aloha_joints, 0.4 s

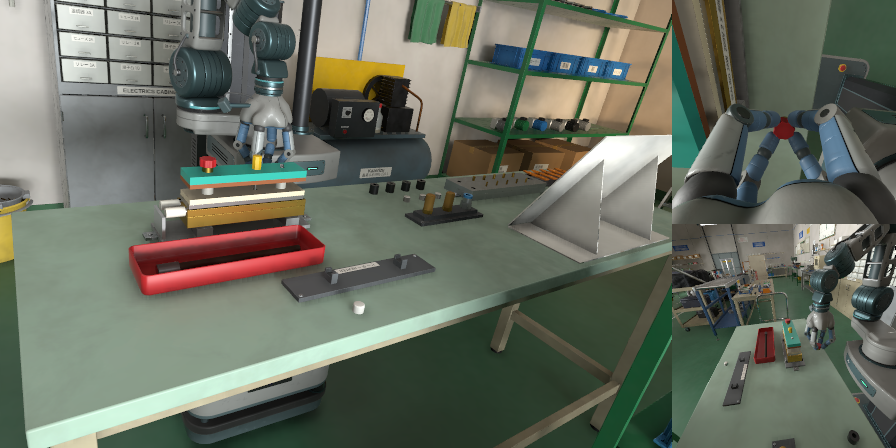R joints 96 -114 -6 136 0 49 -124, 282 -90 83, 0 0 -100, -78 63 0, 24, tips 0 -20 157, 20 0 157, 0 22 157, -22 0 157. Torso joints 529. Base. Camera 1212 -486 404, -77 50 -40, 49 86 14
[1.681, -1.983, -0.096, 2.382, -0.001, 0.854, -2.161, 0.15, 0.000, -0.020, 0.157, 0.020, 0.000, 0.157, 0.000, 0.022, 0.157, -0.022, 0.000, 0.157, 0.529, 0.000, 0.000, 0.000]

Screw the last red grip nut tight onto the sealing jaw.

[1.588, -1.891, -0.226, 2.196, 0.001, 1.176, -2.419, 0.05, 0.000, -0.008, 0.150, 0.000, 0.000, 0.145, 0.000, 0.002, 0.146, -0.002, 0.000, 0.146, 0.529, 0.000, 0.000, 0.000]
